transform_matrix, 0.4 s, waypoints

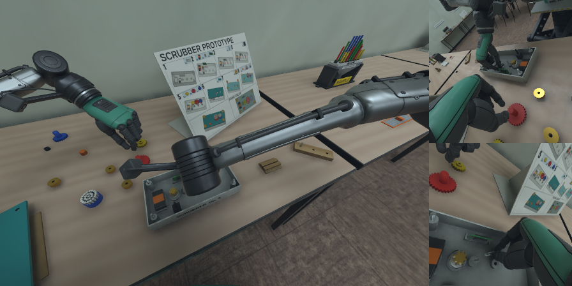R 456 47 19, -1 0 -100, 100 8 -1, 0, tips 15 41 125, 16 53 125, 6 43 69, -10 41 61, -21 41 55. L 518 241 74, -8 -7 -99, 26 96 -9, 1, tips 15 -35 124, 16 -59 125, 6 -43 74, -10 -40 66, -21 -39 59. Base. Head 0 26. Camera 242 0 373, 70 0 -72, 0 -100 0
right matrix: -0.076 0.997 -0.008 0.456 0.997 0.076 0.000 0.047 0.001 -0.008 -1.000 0.019; gripper: 0.000; thumb: 0.015 0.041 0.125; index: 0.016 0.053 0.125; middle: 0.006 0.043 0.069; ring: -0.010 0.041 0.061; little: -0.021 0.041 0.055
left matrix: -0.963 0.259 -0.077 0.518 0.265 0.961 -0.074 0.241 0.055 -0.092 -0.994 0.074; gripper: 0.001; thumb: 0.015 -0.035 0.124; index: 0.016 -0.059 0.125; middle: 0.006 -0.043 0.074; ring: -0.010 -0.040 0.066; little: -0.021 -0.039 0.059
base: 0.000 0.000 0.000
head: 0.000 0.448

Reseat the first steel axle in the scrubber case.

right matrix: -0.077 0.997 -0.009 0.461 0.997 0.077 0.000 0.044 0.000 -0.009 -1.000 0.018; thumb: 0.016 0.046 0.123; index: 0.017 0.049 0.124; ring: -0.010 0.042 0.060
left matrix: -0.963 0.259 -0.078 0.519 0.265 0.961 -0.074 0.241 0.056 -0.092 -0.994 0.074; index: 0.015 -0.059 0.125; middle: 0.006 -0.043 0.073; ring: -0.010 -0.040 0.065
